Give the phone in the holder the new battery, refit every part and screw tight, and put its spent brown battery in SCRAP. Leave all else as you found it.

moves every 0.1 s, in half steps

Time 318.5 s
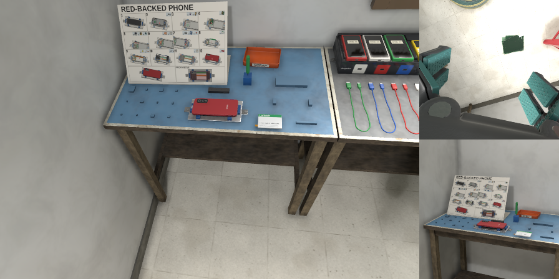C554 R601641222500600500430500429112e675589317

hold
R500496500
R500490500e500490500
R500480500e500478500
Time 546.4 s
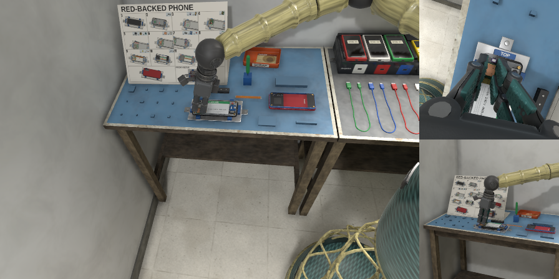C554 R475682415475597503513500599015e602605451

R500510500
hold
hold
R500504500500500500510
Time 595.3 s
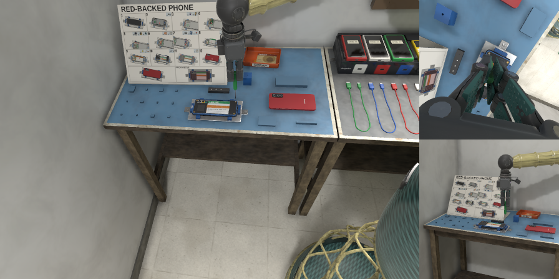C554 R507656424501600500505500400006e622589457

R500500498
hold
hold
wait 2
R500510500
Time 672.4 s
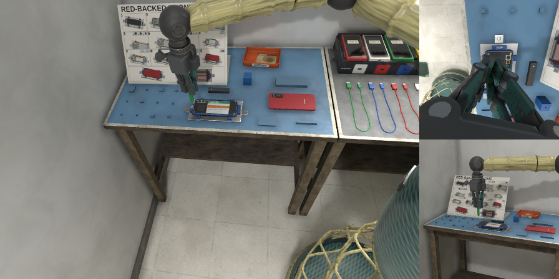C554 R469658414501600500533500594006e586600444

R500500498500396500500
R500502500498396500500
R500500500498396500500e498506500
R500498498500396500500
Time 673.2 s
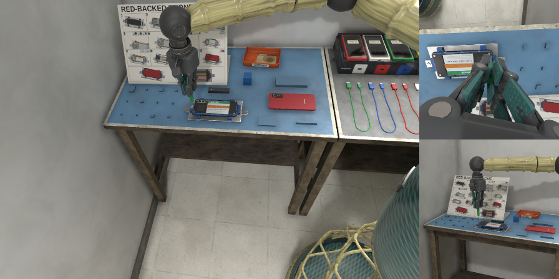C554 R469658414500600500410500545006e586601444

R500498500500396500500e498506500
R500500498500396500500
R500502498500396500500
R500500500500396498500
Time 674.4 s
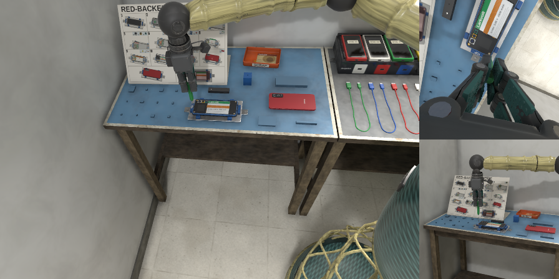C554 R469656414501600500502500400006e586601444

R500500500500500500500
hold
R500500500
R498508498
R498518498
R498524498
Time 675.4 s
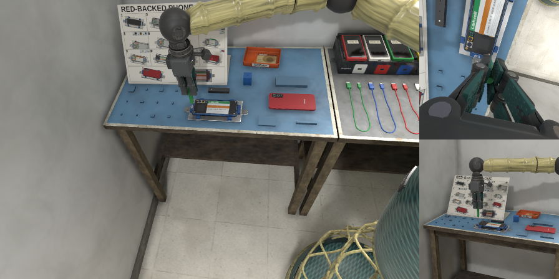C554 R469659414501600500476500403006e585602443

R500514500500604500500e500514500
R500514500500606500500e502510502
R500514500500606500500e502506502
R498514500500606500500e502506502
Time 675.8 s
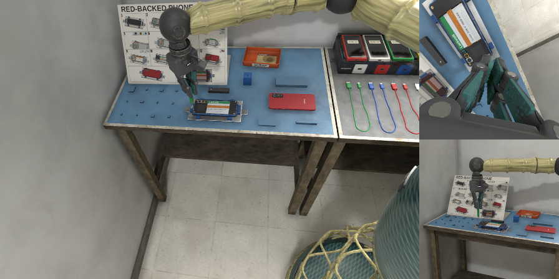C554 R469659414501600500421500439006e585603443

R498514500500606500500e500506500
R500514500500606500500e500508500
R500514500500606502500e504508502
R500514500500606502500e502508502
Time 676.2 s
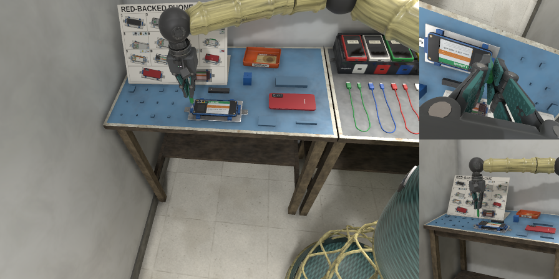C554 R469659414501600500402501521006e585603443

R498514500500606500500e500508500
R498514500500606500500e500506502
R498514500502604500500e502506502
R500514500502606502500
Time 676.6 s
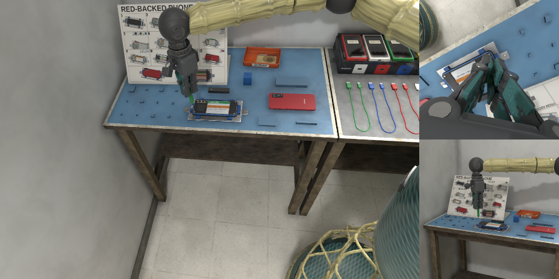C554 R468659414501600500445501583006e585603443

R500514500502606502500
R500514500500604502500
R498514500500606500500e502510502
R498514500500606500500e500512500
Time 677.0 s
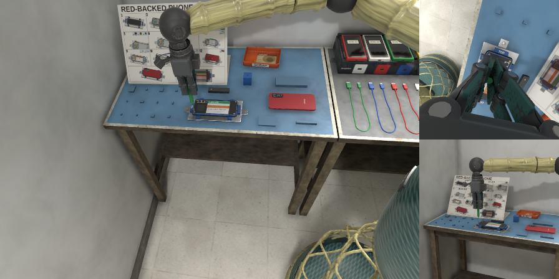C554 R469659414501600500519500598006e585602443

R498514500502606500500e502506500
R500514500502606502500e502508502
R500514500502606502500
R500514500500606502500
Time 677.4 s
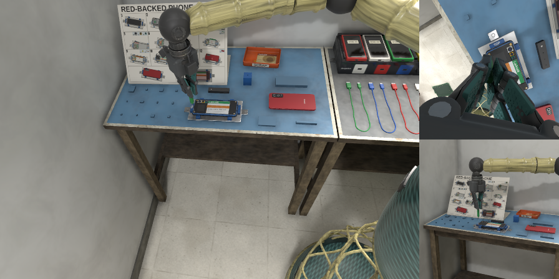C554 R469659414501600500582499557006e585603443

R498514500500606500500
R498514500500604500500e502510502
R498514500500606500500e498514500
R500514500500606500500
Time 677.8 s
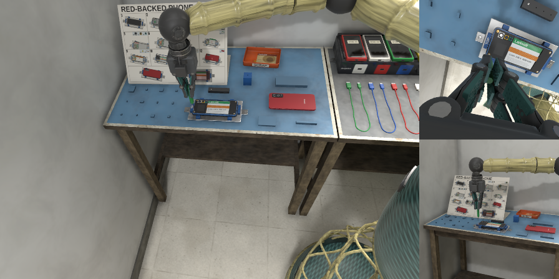C554 R468659414501600500599499483006e585603443

R500510500500592502500
R500500500500554500500
R498490500500506500500
R498490500500452500500
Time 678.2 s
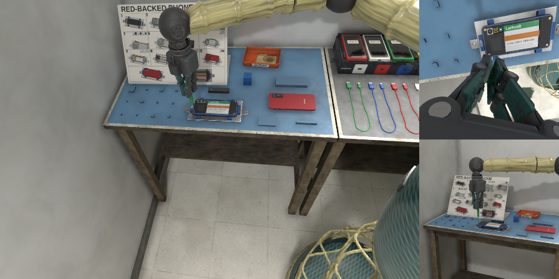C554 R468659414501600499585499447006e585602443

R502492500500414500500e498504500
R502498500500398500500
R500502500500396500500
R500502498500396500500
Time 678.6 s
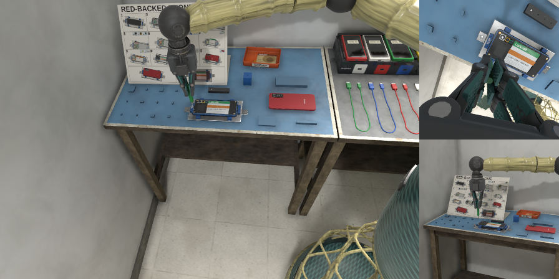C554 R468658414501600500599499513006e585602443

R500498498498396500500e500504500
R500498500498396500500
R500500500500396500500
R500498500500396500500e500498500
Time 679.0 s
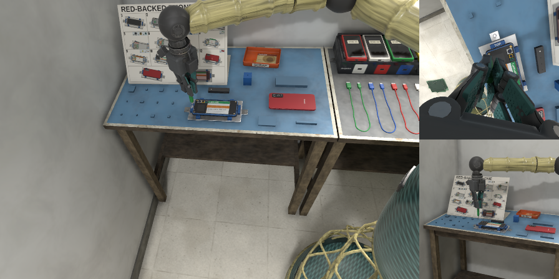C554 R468658414501600500562500578006e585602443

R500498498500396500500
R500500500498396500500
R500500500498394500500
R500500500500396500500
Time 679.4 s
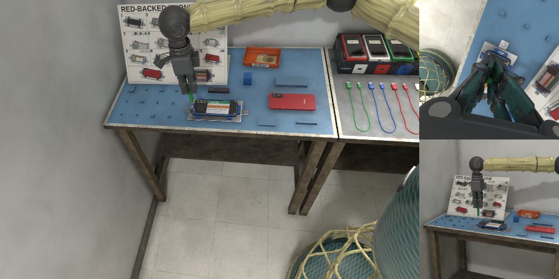C554 R469658414501600499490501599006e585601444

R500498500500396500500
R500500500500396500500
R500502498498396500500
R500500498498396500500e498518500
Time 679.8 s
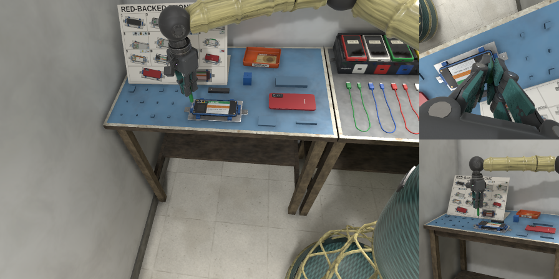C554 R469658414501600500429500571006e585600444

R500498500500396500500
R500502500500396500500
R500498500500396500500
R500498498500396500500e498506500
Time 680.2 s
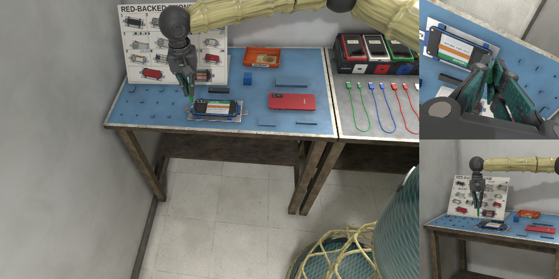C554 R469658414501600500400501492006e585602444

R500498500500396500500
R500500500498396500500
R500498498498396500500e500502500
R500492498500396500500
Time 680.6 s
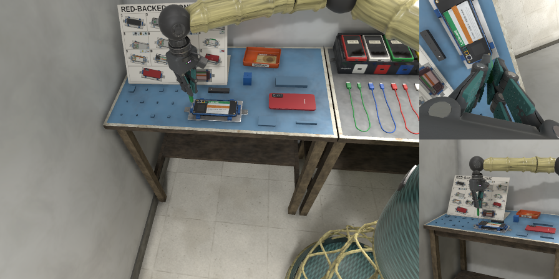C554 R468657414501600499434500425006e585602444

R500492500500396500500
R500490500500396500500e500498500
R500492500500422500500
R500496500500464500500
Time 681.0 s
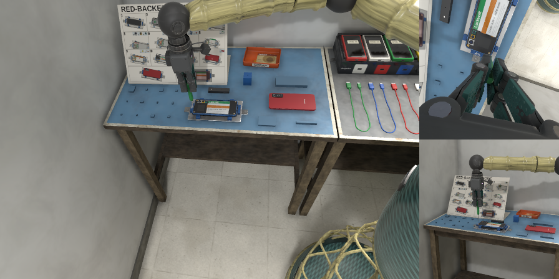C554 R469656414501600499498499400006e585602444

R500500498500492500500
hold
hold
R500506500500500500500
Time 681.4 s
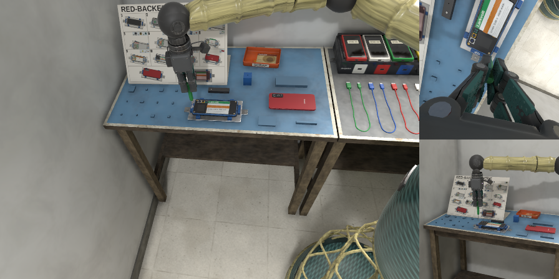C554 R469656414501600499502499400006e585602444

R498518500
R498524498
R500524498
R502516500500526500500
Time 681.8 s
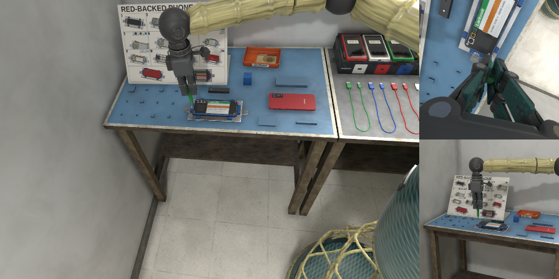C554 R468659414501600500502499400006e585603443

R502514500500568500500
R500514500500596498500e502508500
R500514500500604498500e498510500
R500514500500606498500e498514502
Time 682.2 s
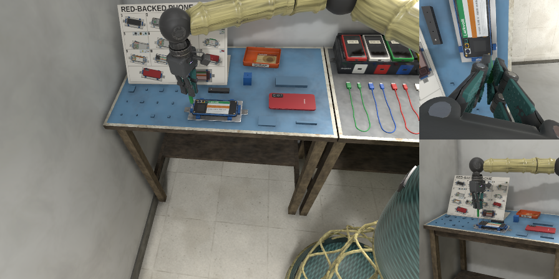C554 R468659414500600500445500417006e585603443

R500514500500604500500
R500514500500604500500
R500514500500606500500
R500514500500606500500e502508502
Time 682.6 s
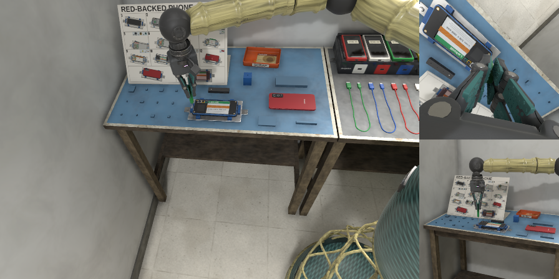C554 R468659414500600500402501478006e585603443

R500514500500606500500e502512502
R500514500500606500500e502510500
R500514500500606500500e500510500
R498514498500606500500
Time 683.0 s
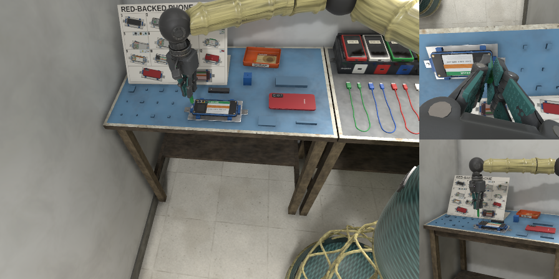C554 R469659414501600500415501553006e585604443

R498514500500606502500
R500514500500606502500
R500514500500606502500
R498514500500606502500
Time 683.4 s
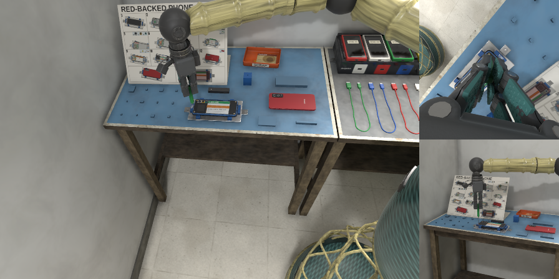C554 R469659414501600500477500597006e585603443

R498514500500606502500
R498514500500606502500
R498514500500604502500
R498514500500606502500
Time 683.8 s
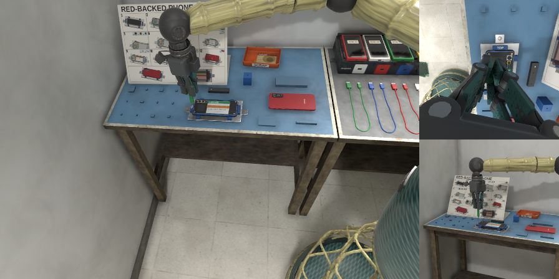C554 R469659414501600500551500586006e585601443

R498514500500606502500
R498514500502606500500
R498514500502606500500
R498514500502606502500
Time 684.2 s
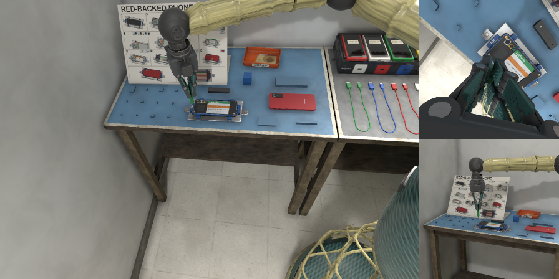C554 R468659414502600500597498526006e585599443

R500514502500606502500
R500514502500606502500
R498512500500598500500
R498502500502564500500
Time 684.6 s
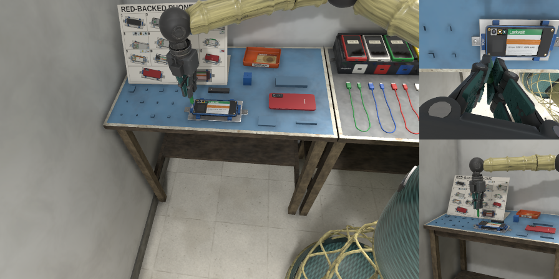C554 R469659414501600499588499453006e585598443

R498492500502518500500e500548502
R500490502500462500500e502552502
R502496502498420500500e498522500
R500494500500400500500
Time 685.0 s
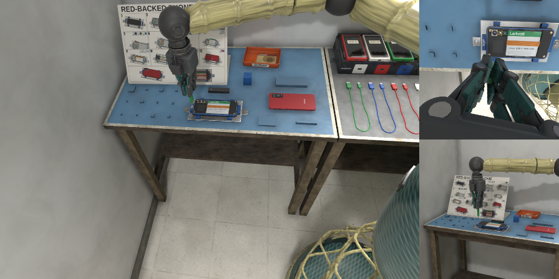C554 R468658415501600500593499462006e585604443

R500498496500396500500
R500500498500396500500e500502502
R500502500498396500500
R500502500498396500500
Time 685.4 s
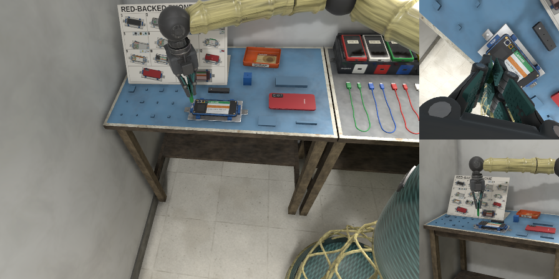C554 R468658414501600500593499537006e585604443

R500498500500396500500e500500502
R500498498500396500500
R500500500500396500500
R500500500498396500500e500502502
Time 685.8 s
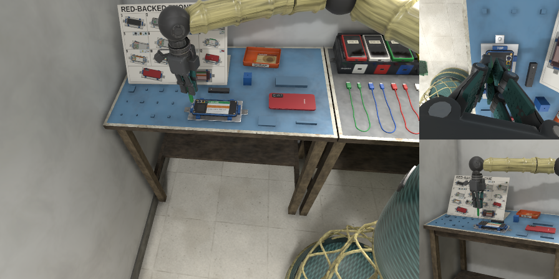C554 R468658414501600500531500595006e585603443

R500500500498396500500
R500500500500396500500
R500498500500396500500e500502502
R500500498500396500500
